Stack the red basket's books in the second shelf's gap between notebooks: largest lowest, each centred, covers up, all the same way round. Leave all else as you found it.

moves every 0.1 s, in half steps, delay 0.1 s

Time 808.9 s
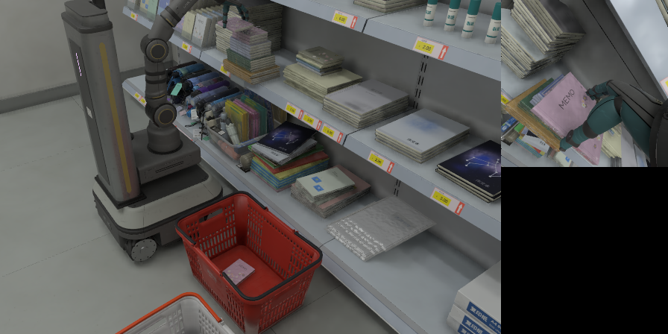C534 R489637708510599499582492557081t512491604i518589604m503588605e414645664

R556522540500500500500
R548520533499500502500
R537518524497500505500
R526518515496500507500t500517503i500491502m500491501
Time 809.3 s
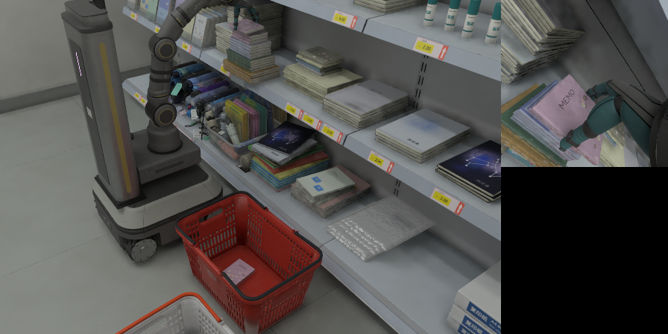C534 R496640713510599499582492557081t512491604i518589604m503588605e421646668

Rt500506502i500497501m500497501
Rt500499500i500501500m500501500
Ri500501499m500501500
Rt500499500i500502499m500502499
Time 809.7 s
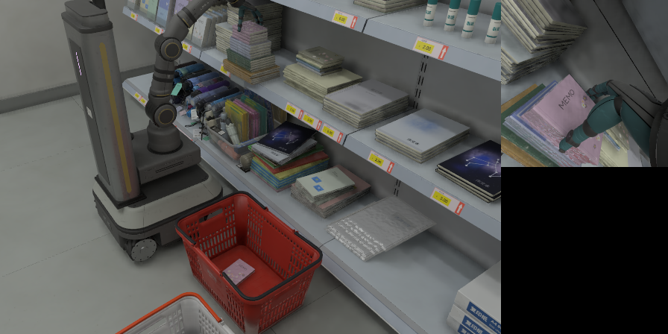C534 R498642714507600497582495557081t512489603i518590604m503590605e423647670

Rt500498500i500503498m500502499
Rt500495498i500510495m500505497
Rt500490495i500512492m500508496
Rt500493496
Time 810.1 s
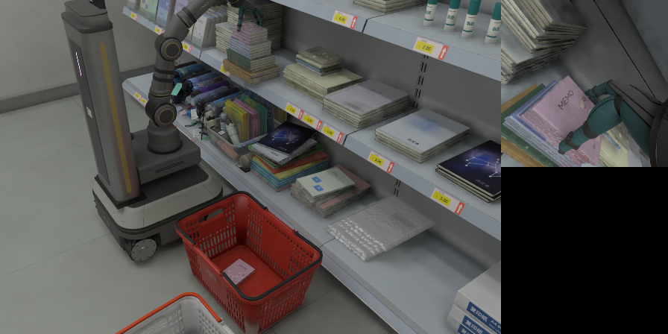C534 R498642714507600497582495557081t512484601i518596601m503595603e423647670

Ri500503497
Ri500499500m500501499
Ri500498502
R500498500501500498500
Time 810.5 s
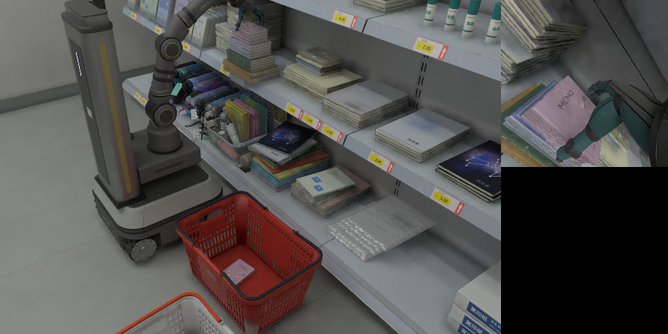C534 R498642714507600497582495557081t512481599i518599598m503598601e423647670

R495490497507500492500i500499501
R489478491511500486500
R473470479511500486500
R454468468
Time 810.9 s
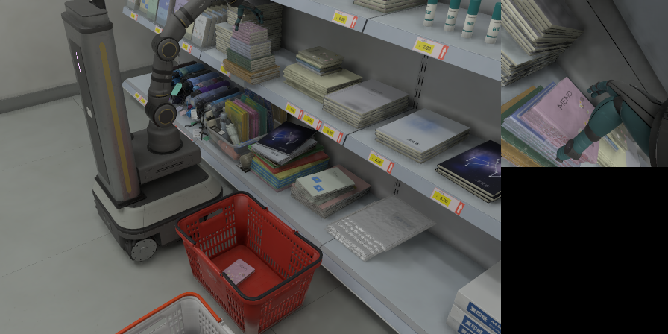C534 R496638713514599502581487557081t512481599i518598599m503598600e418646667

R432468453501500498500
R416466441497500505500
R407466434495500509500
R405466433492500509500
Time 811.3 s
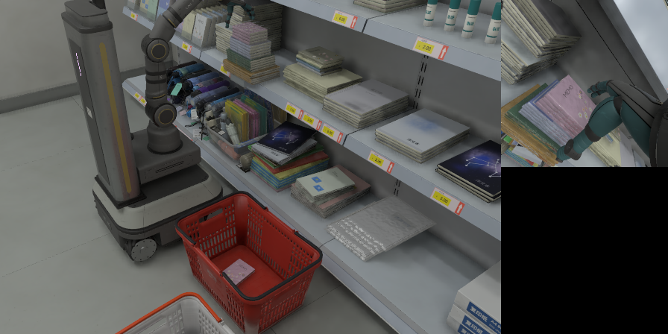C534 R485634705513599502582488557081t512481599i518598599m503598600e410645661

R414470440492500509500
R432474450492500509500
R457484467
R478492482
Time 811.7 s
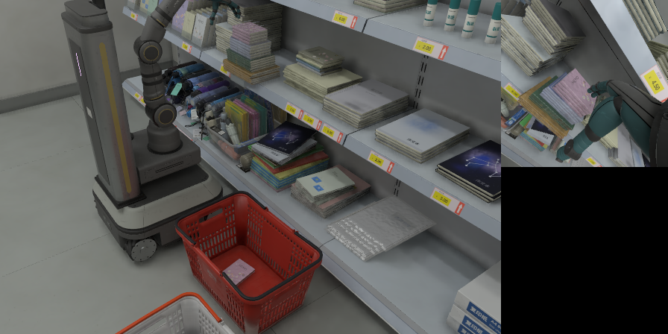C534 R473630696509600498582494557081t512481599i518598599m503598600e406645659

hold
hold
hold
hold
B498500500
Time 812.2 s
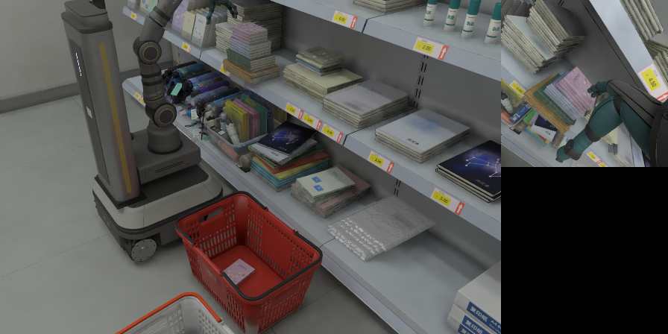C534 R472629696508600497582495557081t512481599i518598599m503598600e405645658

B491498500
B481496501
B470495502
B461494502
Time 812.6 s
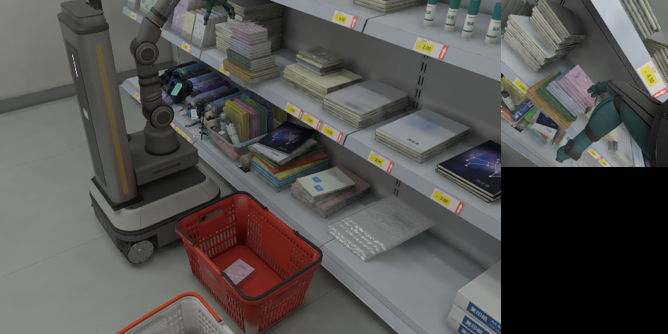C534 R467629691508600497582495557081t512481599i518598599m503598600e401645653

B453492502
B446490503
B440489504
B436488504
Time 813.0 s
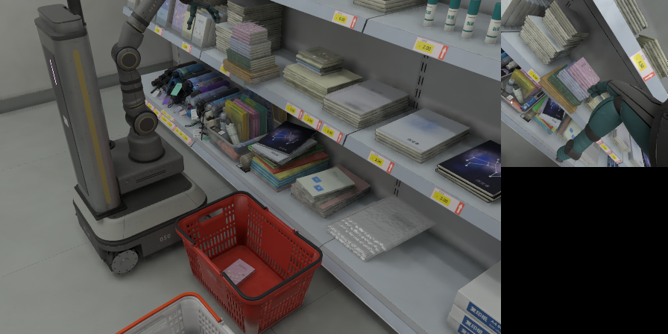C534 R451629675508600497581495558081t512481599i518598599m503598600e385645637

B433487504
B431487503
B431488503
B433488504
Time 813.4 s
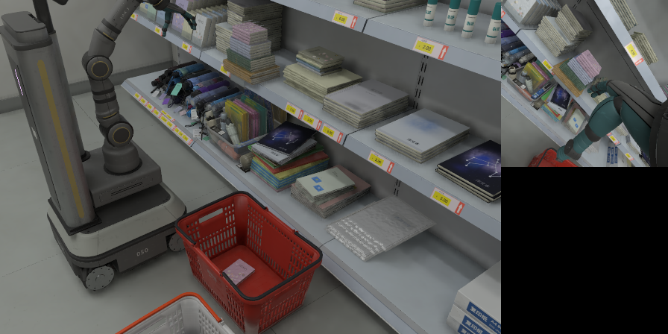C534 R430629654508600498581495559081t512481599i518598599m503598600e365645616

B436488504
B440489503
B447491503
B455492503
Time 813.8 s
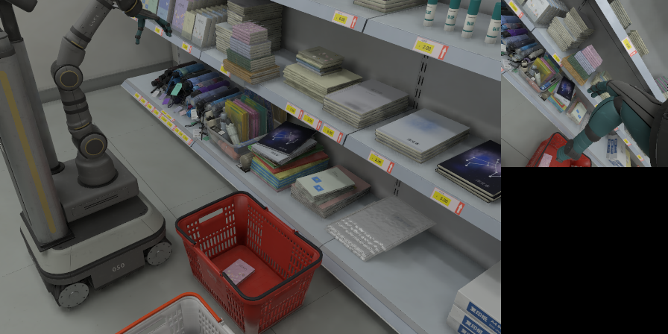C534 R412629636508600498580495560081t512481599i518598599m503598600e347645597

B463493502
B472495501
B482497501
B492499501
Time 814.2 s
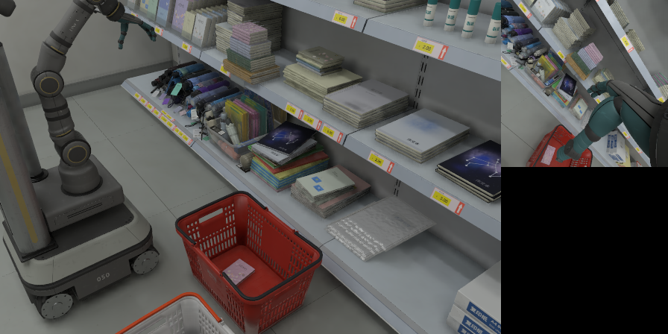C534 R404629627508600498580495560081t512481599i518598599m503598600e339645587

hold
hold
hold
hold
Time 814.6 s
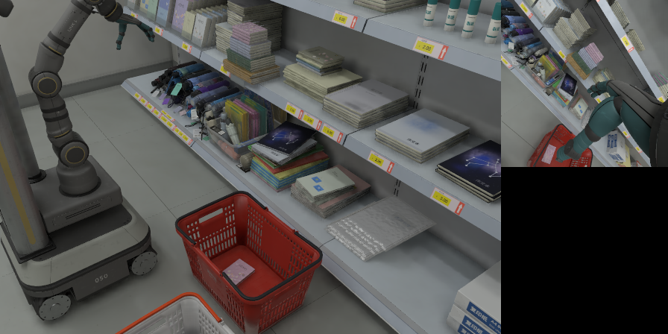C534 R403629627508600498580495560081t512481599i518598599m503598600e339645587

B500498500
B500490500
B500478500
B501465501
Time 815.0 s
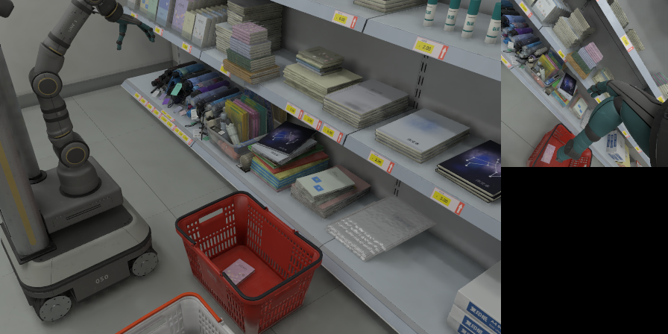C534 R407629622508600498580495560081t512481599i518598599m503598600e341645584

B501455501
B501446501
B501440500
R503500499 B501435501
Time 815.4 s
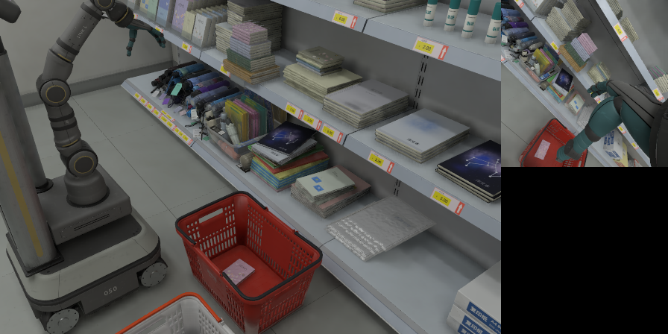C534 R420629607508600498580495560081t512481599i518598599m503598600e355645567

B501433501
B502433501
B502437501
B501443501
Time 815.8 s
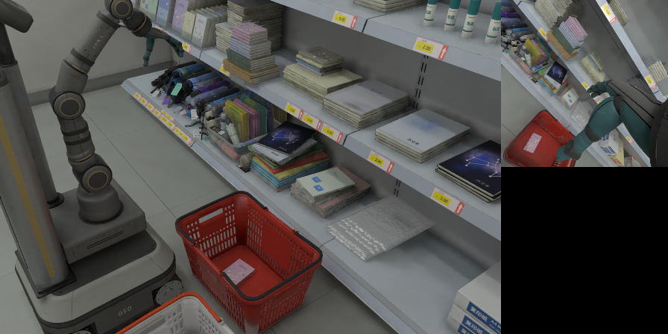C534 R438629586508600498579495560081t512481599i518598599m503598600e373645546

B500450501
B501459501
B501470500
B501483500
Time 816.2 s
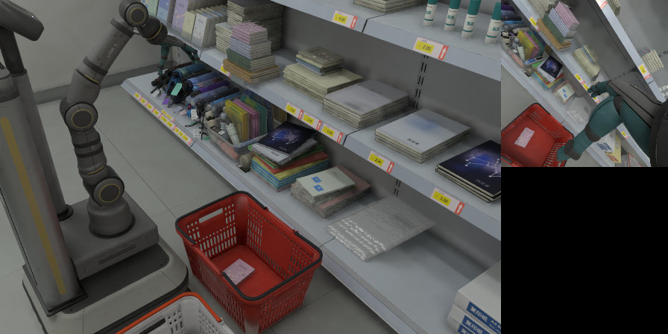C534 R449629572508600498579495561081t512481599i518598599m503598600e384645532

hold
hold
hold
hold
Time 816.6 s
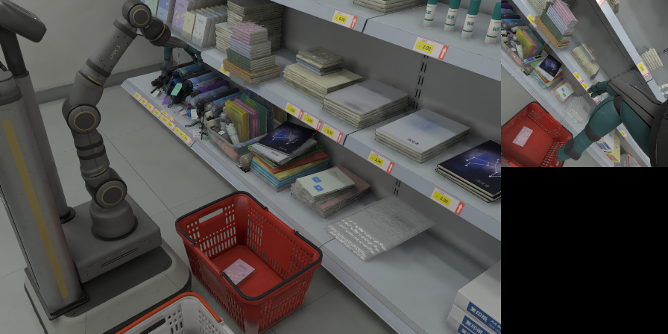C534 R450629571508600498579495561081t512481599i518598599m503598600e385645531

R512532496500510500500i500501499m500501499
R520564491500520500500
R529598488499530502500t500499499
R535618487499536502500
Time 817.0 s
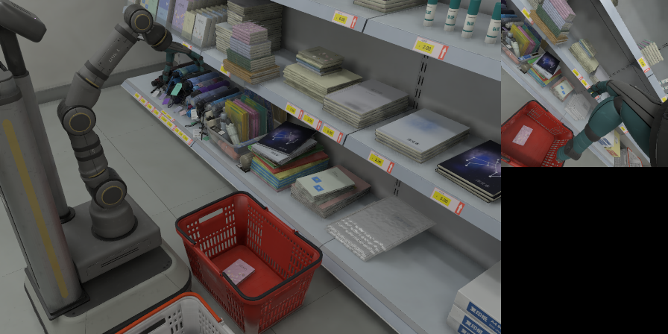C534 R452637570507600497584495554081t512481598i518599599m503599600e380646528

R540638486501542503500
R545652482501546503500
R546662480499550502500
R547666478499552502500
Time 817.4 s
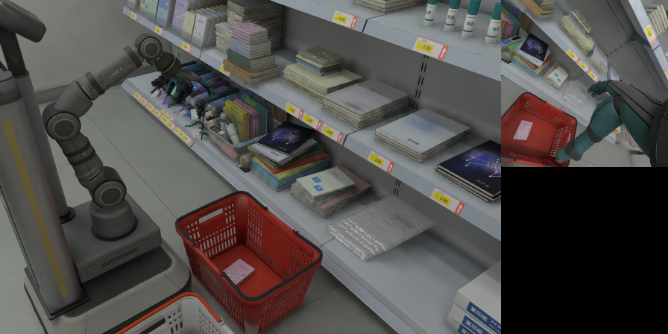C534 R459659567505600496595497532081t512480598i518599598m503599600e371649525

R547668478499552502500
R549668479499552502500
R549670479499550502500
R549668479500552500500
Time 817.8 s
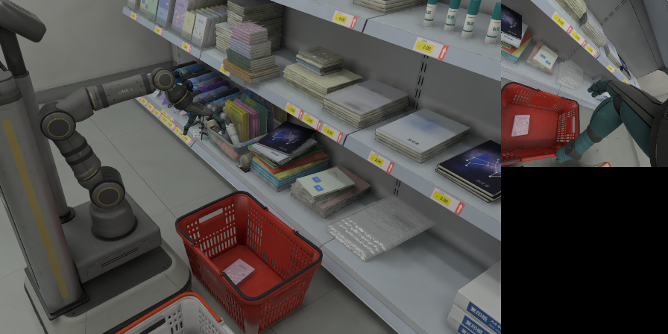C534 R466686564502600494600498504081t512480598i518599598m503599600e369649528

R547668478502552501500
R547668478502552501500
R547668478501552503500
R547668478501552503500
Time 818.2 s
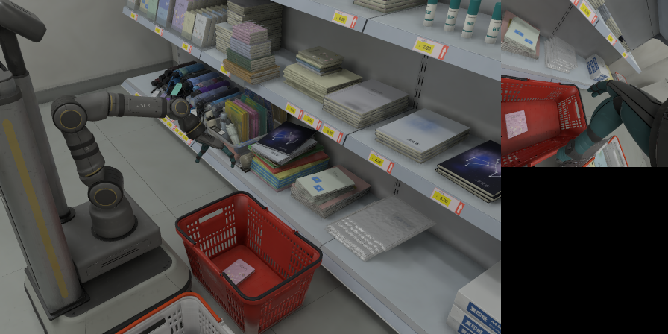C534 R475716560499600493596499472081t512480598i518599598m503599600e379646535

R546668480500550500500
R547668483500548500500
R544670488500546500500
R539670492500542500500
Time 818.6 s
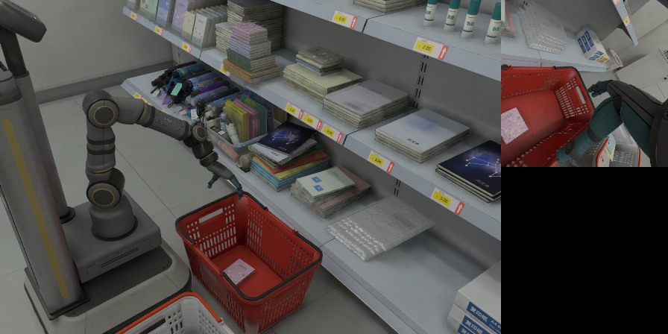C534 R482743558496600494585500448081t512480598i518599598m503599600e403647540

R533672500501536498500
R527672503501530498500
R521674511499522497500
R515674517499516497500
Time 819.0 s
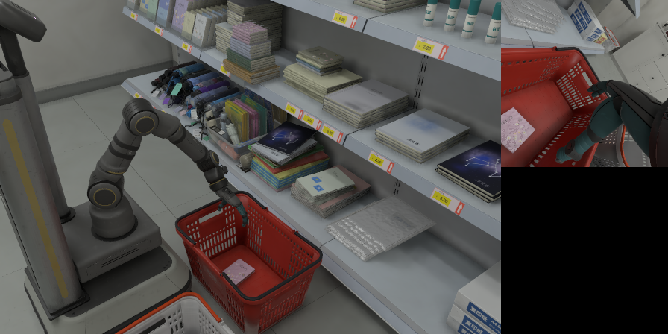C534 R486767558495600495577501436081t512480598i518599598m503599600e427658546

R509674523499510497500
R504672527499506497500e586626558
R502670530e573636557
R499668531e558642554
